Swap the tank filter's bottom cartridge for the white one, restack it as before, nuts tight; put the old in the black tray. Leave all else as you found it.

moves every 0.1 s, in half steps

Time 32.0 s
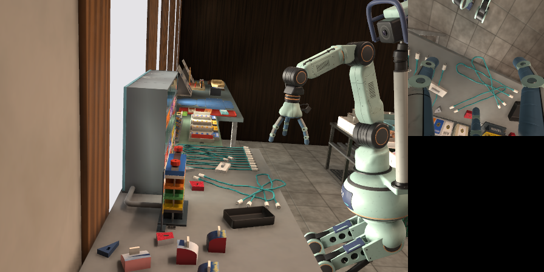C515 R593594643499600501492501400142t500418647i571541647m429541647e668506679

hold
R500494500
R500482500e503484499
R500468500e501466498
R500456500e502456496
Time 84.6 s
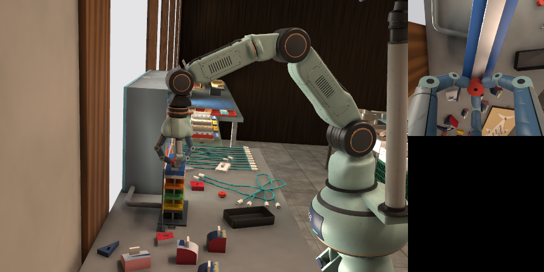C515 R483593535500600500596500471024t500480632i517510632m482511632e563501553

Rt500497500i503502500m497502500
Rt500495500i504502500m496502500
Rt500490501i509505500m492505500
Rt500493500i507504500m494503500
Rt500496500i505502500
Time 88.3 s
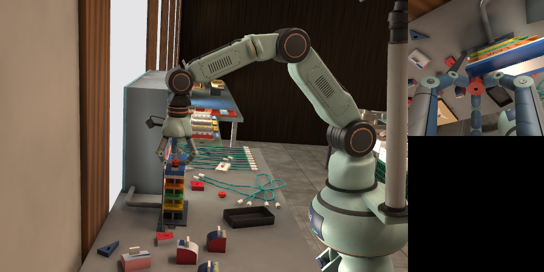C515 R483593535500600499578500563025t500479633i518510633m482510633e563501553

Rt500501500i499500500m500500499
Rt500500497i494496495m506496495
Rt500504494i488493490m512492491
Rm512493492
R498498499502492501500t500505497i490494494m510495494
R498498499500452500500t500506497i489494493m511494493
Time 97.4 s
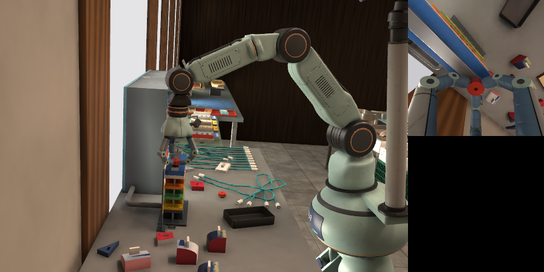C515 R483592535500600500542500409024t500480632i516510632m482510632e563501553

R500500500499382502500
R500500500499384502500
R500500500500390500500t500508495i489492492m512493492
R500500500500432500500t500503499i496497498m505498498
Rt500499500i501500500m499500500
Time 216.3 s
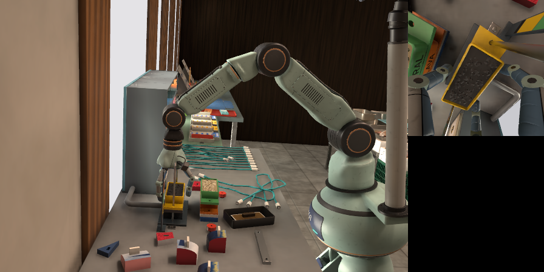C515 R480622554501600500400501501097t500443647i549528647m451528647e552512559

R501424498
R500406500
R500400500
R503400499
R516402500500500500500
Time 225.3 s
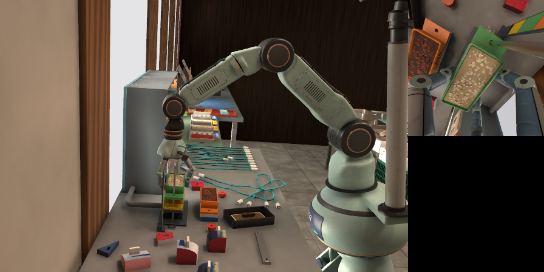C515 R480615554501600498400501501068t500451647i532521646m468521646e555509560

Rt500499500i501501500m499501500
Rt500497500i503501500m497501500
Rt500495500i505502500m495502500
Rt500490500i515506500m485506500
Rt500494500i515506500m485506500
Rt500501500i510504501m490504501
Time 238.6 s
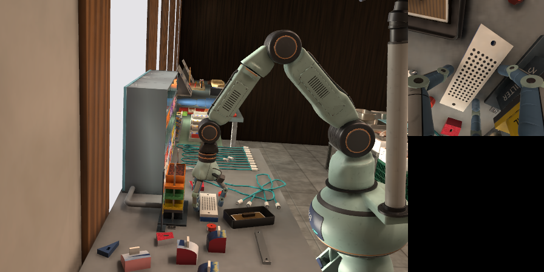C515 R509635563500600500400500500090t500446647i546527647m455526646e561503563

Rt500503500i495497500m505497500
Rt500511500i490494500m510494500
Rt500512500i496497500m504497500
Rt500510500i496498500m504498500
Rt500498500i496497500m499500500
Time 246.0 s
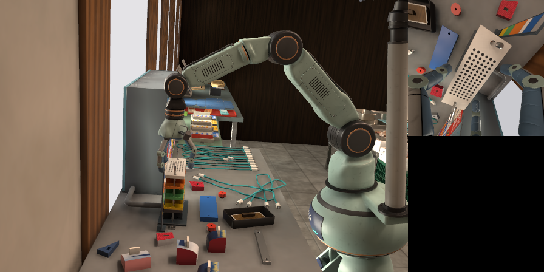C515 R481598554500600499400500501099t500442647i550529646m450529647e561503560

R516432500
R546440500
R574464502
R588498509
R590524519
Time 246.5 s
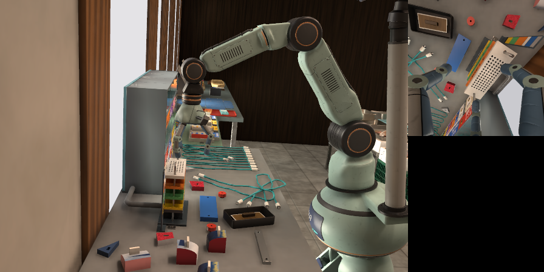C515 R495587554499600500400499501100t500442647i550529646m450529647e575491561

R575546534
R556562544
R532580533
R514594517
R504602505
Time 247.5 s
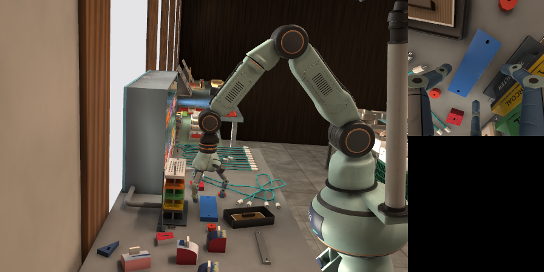C515 R508627562500600500400500501100t500442647i550529646m450529647e565499563

R500512500
hold
R500502500
hold
hold
hold
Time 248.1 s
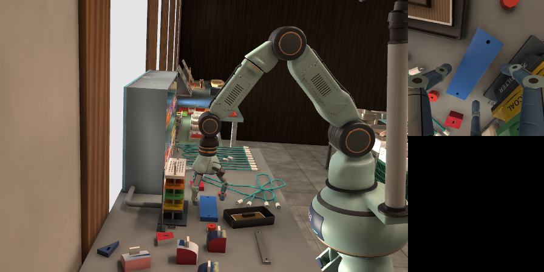C515 R508629562500600500400500501100t500442647i550529646m450529647e564500563

R502512501
R502524501500498500500t500504500i497498500m503498500
R500532500t500506500i495497501m505497500
R500532500t500503500i497498500m503498500
R500528500t500503500i496497500m503498500
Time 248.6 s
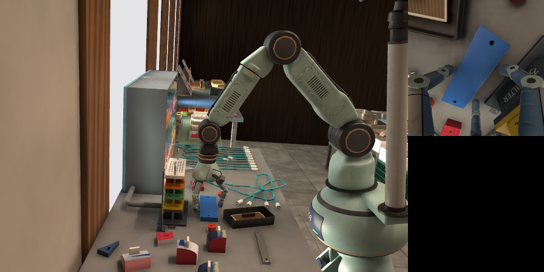C515 R509636563500600500400500500091t500446647i547527647m453527647e560503563

R500520500t500499500i500499500m500501500
Rt500501500i496497500m504498500
R500502500t500499500i501501500m499501500
Rt500505500i495497500m505497500
Rt500511500i490495500m510494500
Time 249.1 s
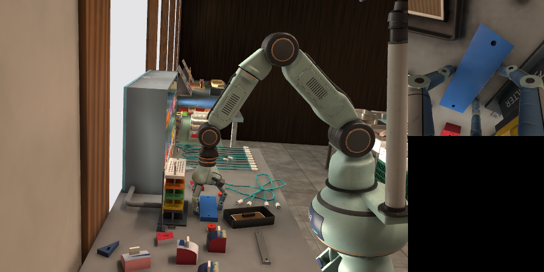C515 R509638563500600500400500500085t500449647i543525647m456526647e559505563

Rt500512500
Rt500500499i499499500m501499500
Rt500502499i497497499m502497499
Rt500503499i497496499m503497499
Rt500508499i494495499m506495499
R500496500t500509499
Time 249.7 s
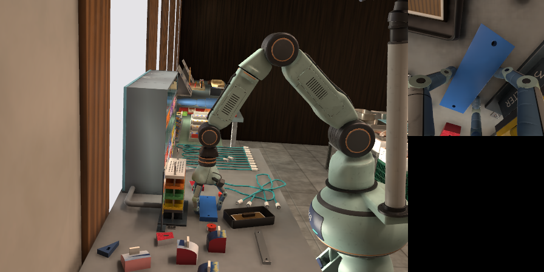C515 R509638563500600500400500500074t500452646i537522646m463522646e559505563

R500490500i495495499
R500482500t500507499i496494499
R500476500m503495499
R500482500
hold
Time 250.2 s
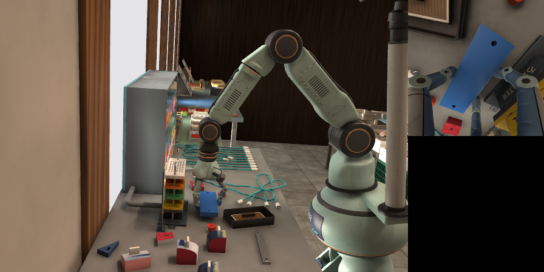C515 R509634563500600500400500500073t500452646i537522646m463522646e561502563

R500500500
hold
R500496500i497494500m502495500
R500480500
R500460500
R500432500
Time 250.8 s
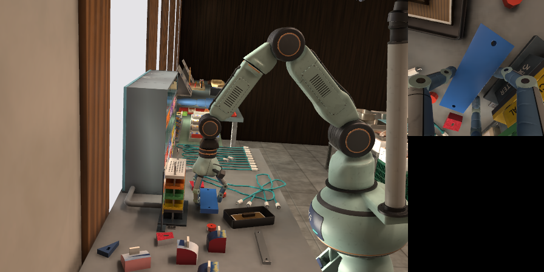C515 R509629563500600500400500500073t500452646i537521647m463522647e564500563

R496410498499500497500
R490400497497500496500
R482398495497500496500
R473400492497500496500
R463404489497500496500
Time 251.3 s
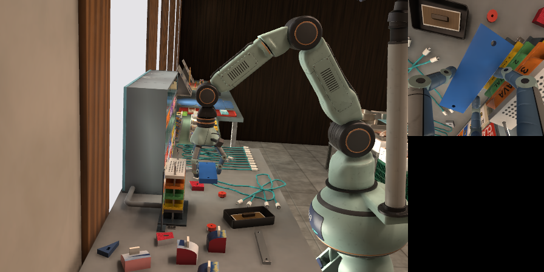C515 R505603561502600498400502500073t500452646i537521647m463522647e575491563

R451412485497500496500
R439420483498500495500
R426430478498500495500
R422444476497500496500
R428476477
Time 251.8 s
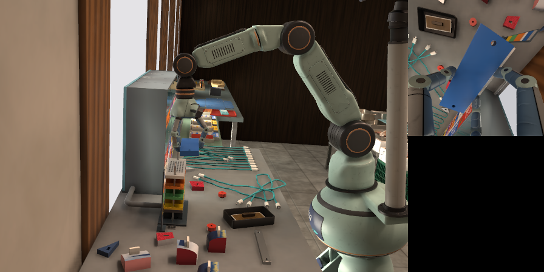C515 R488581556506600497400506501073t500452646i537521647m463522647e568497562

R443508483
R468520492
R489520499
R498512499
R500506500
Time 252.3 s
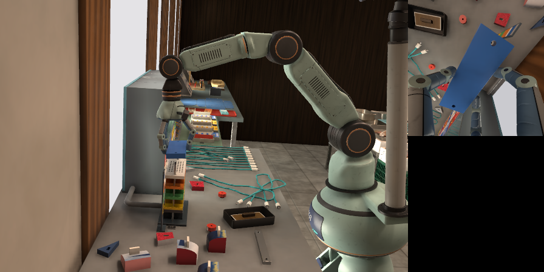C515 R480585554506600496400506501073t500452646i537521647m463522647e560503561

hold
hold
hold
R500504500499502502500
R500510500
R502512501499502502500
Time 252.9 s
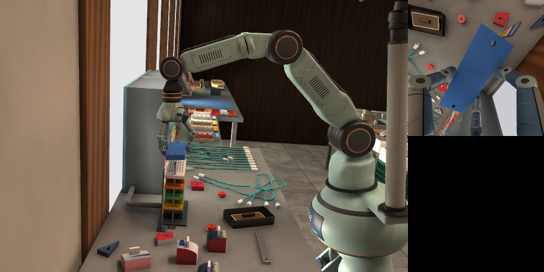C515 R480586554505600496400505501073t500452646i537521647m463522647e560503561

R502512501
R500510500
R500510500
R500508500
R499504502
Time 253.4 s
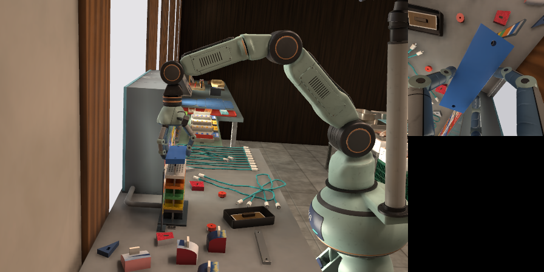C515 R480589554505600495400505502073t500452646i537521647m463522647e560503561

hold
hold
hold
R500508500
R500518500
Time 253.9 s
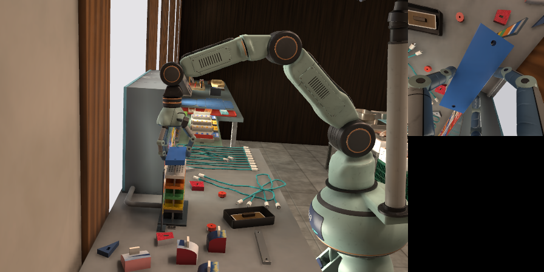C515 R480590554505600495400505502073t500452646i537521647m463522647e560503561

R501528498504498505500
R504532497506498510500
R504526497504500509500t500508500i497495499m501495499
R503516499
R501508498502500501500
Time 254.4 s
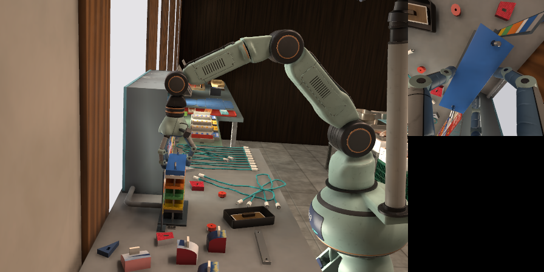C515 R480597554500600499400500501073t500451647i537521647m463521646e561503560

hold
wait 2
Rt500506500i500496500m500496500
R500502500t500495503i508502503m492502503
Rt500481503i517509503m481510503
Rt500472501i529517501m470517501
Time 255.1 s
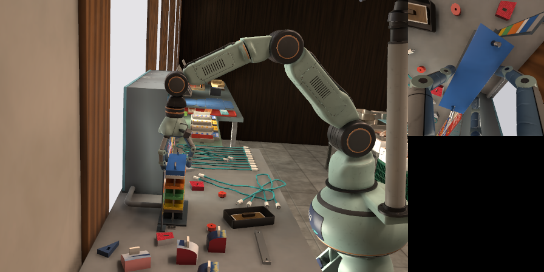C515 R480597554500600499400500501088t500445649i544524649m455524649e561503560

Rt500474497i527517497m477515498
Rm485510497
Rt500493498m492505498
Rt500499500i503502499
Rt500499500
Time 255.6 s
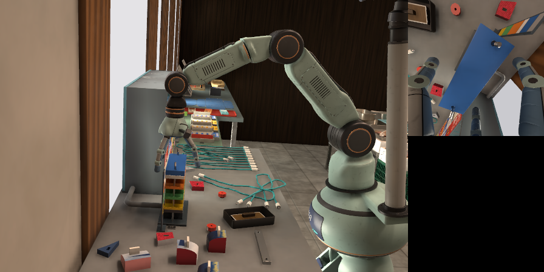C515 R480597554499600499400499501142t500419647i570540647m429541647e561503560

Rt500499500
R500492500t500512500i489494500m511494500
R500480500501500498500t500512500
R506460497t500510499i490495499
R514438491t500506499i491495499m508496499
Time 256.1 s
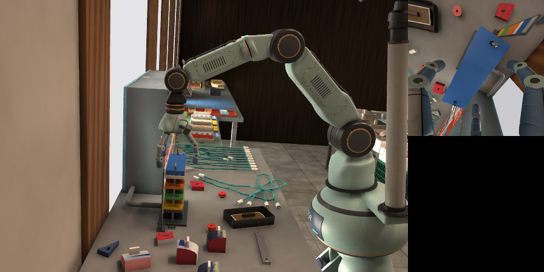C515 R481593553500600500400500501123t500430647i560535647m439535647e562501560

R529438479t500506500i490494500m509495500
R550460463t500506500i489493500m509495500
R565488451t500506500i489493500m510494500
R571512448t500507500i489494500m509495500
R572532446t500508500i489494499m510494500
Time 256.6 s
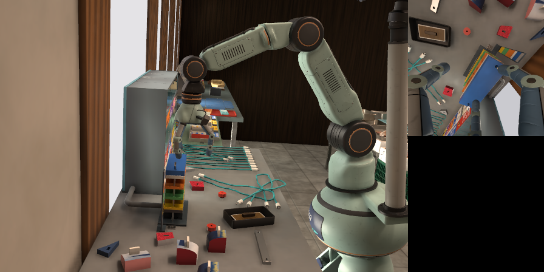C515 R495585543500600500400500501095t500439647i545526646m452527647e575492557

R571544448t500508500i489494495m510494499
R571552449t500508500i490494491m510494496
R568554450t500509500i490494488m510494491
R568554450501500498500t500509500i496498494m511494487
R568554450t500512494i497498495m504498494
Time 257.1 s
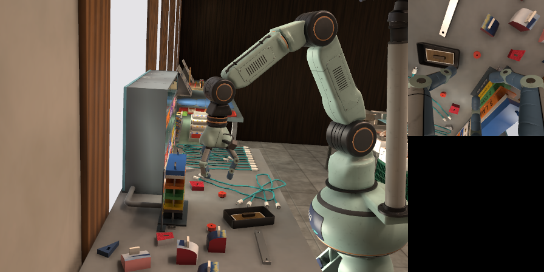C515 R514599529500600500400500501062t500453647i529517635m469518639e581488554

R568556450t500512489m503498494
R567556452t500512487m502499497
R568556450t500507496i497498498m504498497
R567554452t500502503i495497497m506497497
R567556452t500498503i500500499m500500499
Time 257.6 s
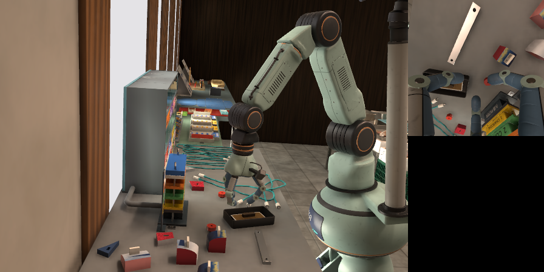C515 R532614515500600500400500501045t500467637i526515632m474515632e582489547

R564556453t500501495i502501500m498501500
R556552460t500501494i503502501
R547548468t500501496
R533538477
R517528486i500500501
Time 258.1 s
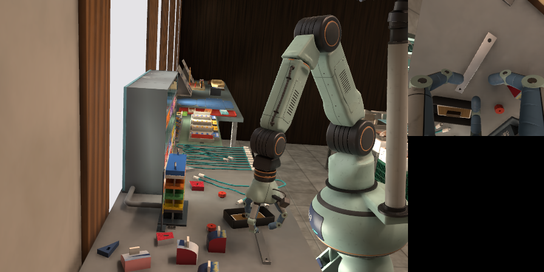C515 R546628505500600500400500501048t500468633i528516632m473516632e579493539

R506516494
R503508499500500500500
hold
hold
hold
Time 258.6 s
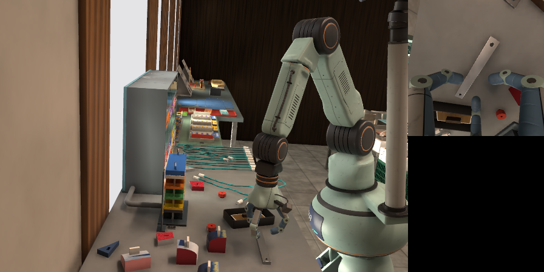C515 R547630504500600500400500501048t500468633i528516633m472516632e578494537

R500514500
R501530503
R501542503
R500542500
R500534500
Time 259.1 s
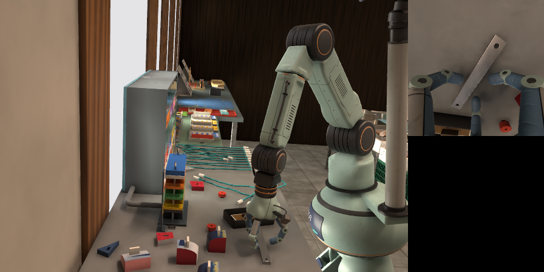C515 R547639504500600500400500501048t500468633i528516633m472516632e574498533

R502524501
R500512500
hold
hold
Rt500506500i495497500m505497501
Rt500512500i490494500m510494501
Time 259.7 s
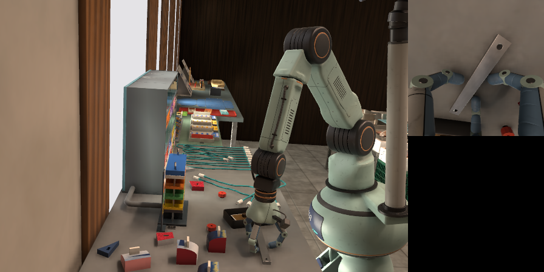C515 R547642504500600500400500501043t500471633i525515633m474515633e572501532

Ri489494499m510494500
Rt500511500i490494500m511494500
Rt500500498i500499498m501499498
Rt500502497i499498497m501498497
Rt500502496i499497496m501497496
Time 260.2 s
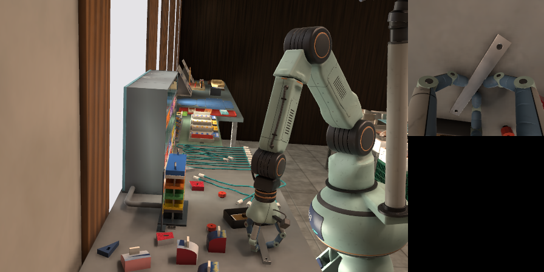C515 R547642504500600500400500501028t500477633i518512632m482512632e572501532

R500498500t500506497i497496498m503496498
R500492500
R500484500m502496499
R502480501
R500486500t500505498i498496498
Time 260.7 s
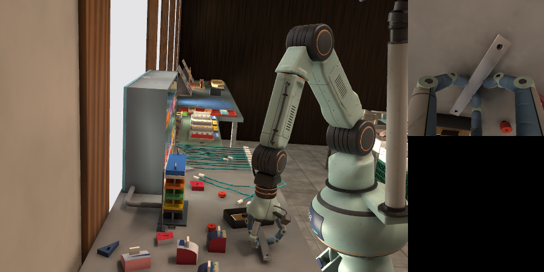C515 R547638505500600500400500501027t500477632i518511632m483511632e573499533

hold
hold
hold
R498478504
R492454507
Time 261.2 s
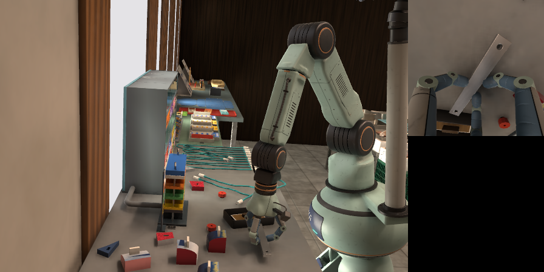C515 R547635505500600500400500501027t500477632i518511632m483511632e575497535

R476436519
R455426533
R438426544499500497500i499495498m501495498
R429436552
R422442556499500497500
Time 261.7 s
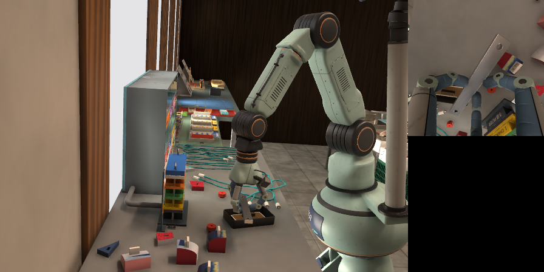C515 R532616516501600499400502501027t500477633i518511632m483511632e581490546

R422446556499500497500
R424446557498500499500
R423448558498500499500
R421448557499500497500
R421448557499500497500
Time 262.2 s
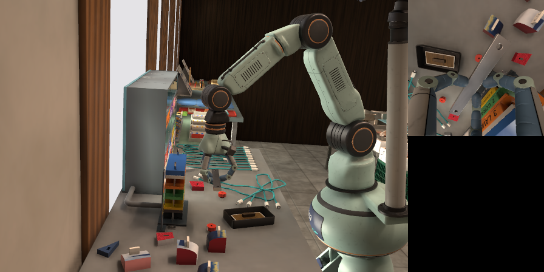C515 R511601532504600497400504501027t500477633i518511632m483511632e578490554

R421448557499500497500
R421448557
R421446557498500499500
R424450557
R429466552500500500500
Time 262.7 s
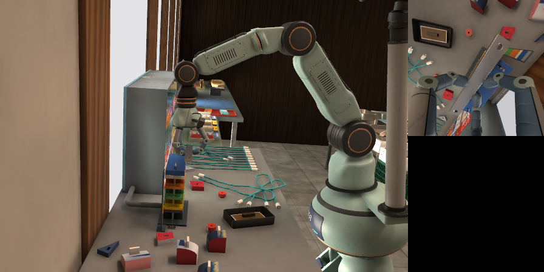C515 R490587548506600496400506501027t500477633i518511632m483511632e569496559

R437484545
R459502530
R483514514
R496512503
R500506500
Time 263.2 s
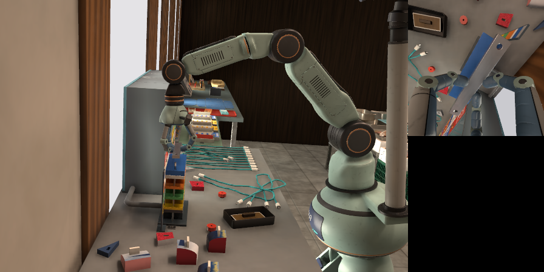C515 R482588554506600496400506501027t500477633i518511632m483511632e561502561

hold
hold
R500504500
R499510502497500501500
R499514502
R500512500
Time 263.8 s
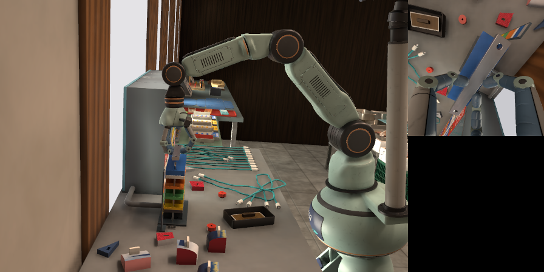C515 R482590554506600495400506501027t500477633i518511632m483511632e561502561

R500512500
R500510500
R499506502
R497502501t500506497i499495499m500495499
hold
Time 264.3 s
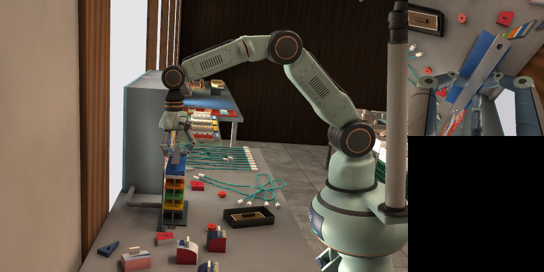C515 R482593554506600495400506501027t500477633i518511632m482511632e560503561

hold
R500508500500502500500
R500514500502502501500
R503510499504500505500
R504504497507498508500
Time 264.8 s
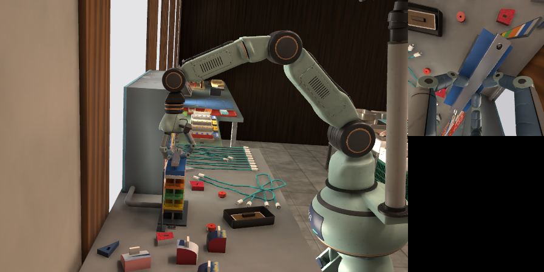C515 R482595554504600496400504502027t500477633i518511632m482511632e561503561

R503500499505500507500
R499502502503502504500
R499506502
R501510498502500501500
R501508498
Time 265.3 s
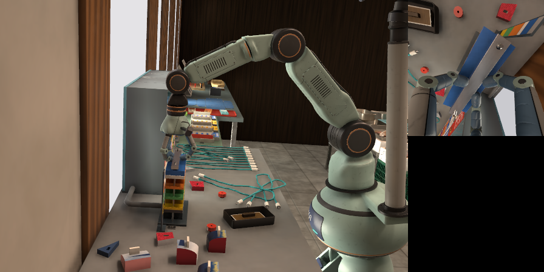C515 R482596554500600499400500502027t500477633i518511632m482511632e562501560

R500506500
hold
hold
Rt500504498i499497499m500497499
Rt500502500i500499500m500499500
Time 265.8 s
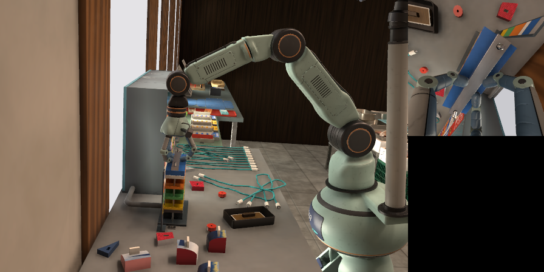C515 R482597554500600500400500502027t500477633i518511632m482511632e562502560

Rt500499500i501501500m499501500
Rt500497500i503502500m497502500
Rt500495500i505502500m495502500
Rt500491500i510505500m490505500
Rt500494499i508504500m492504500
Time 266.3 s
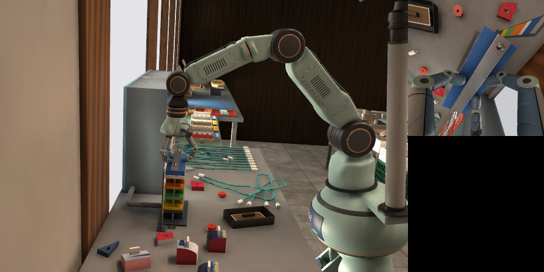C515 R482597554500600500400500502042t500469633i524514632m476515632e562502560

Rm495502500
hold
R503492499
R506480501500498500500t500500501i500499500
R519462503502490501500t500503501i496497499m503498499
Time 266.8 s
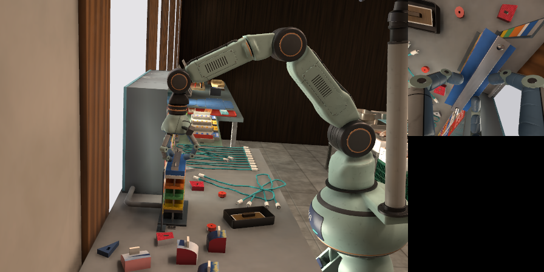C515 R483594554500600500400500500048t500468632i528516632m473516632e563501560

R537452507502480501500t500500501i500499500m500501500
R564474512500462500500t500502500i497499499m503499499
R584508521500444500500t500499501i500500501m500500501
R588532527500430500500t500501499i497499499m503498499
R584542534500422500500t500503498i495497498m505497498
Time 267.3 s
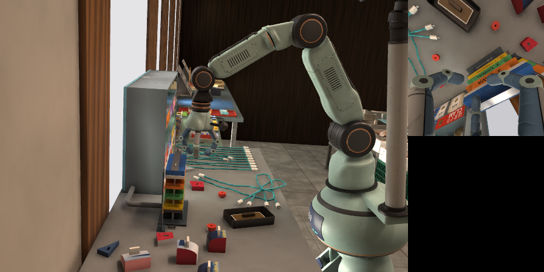C515 R502594559499600500412499453042t500469633i525514632m475514632e577490562

R575548545500414500500t500504498i495497498
R567548557501412498500t500500501i502501501m498501501
R556546569501412498500t500498501
R548546576500412500500t500498501
R542550577500414500500
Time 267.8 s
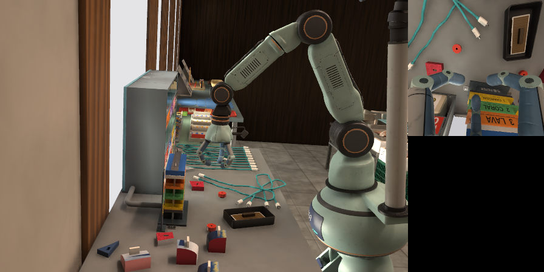C515 R519607577500600499475499403043t500470633i525515632m475515632e583487567

R537556575502422501500
R530566566502430501500
R523574554503442499500
R515574535503462499500
R510564519500482500500
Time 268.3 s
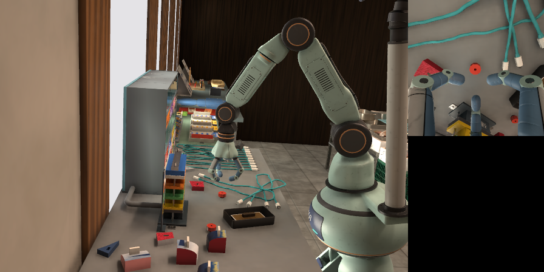C515 R526626591500600500526500403043t500470633i525515632m474515632e575492574

R505542507
R501524503502498501500
R500512500
hold
hold
hold
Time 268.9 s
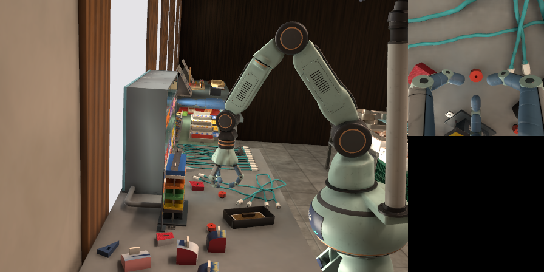C515 R526631592500600500528500404043t500470633i525515632m474515632e570495576

R500514500
R500528500
R500536500
R500536500
R500530500
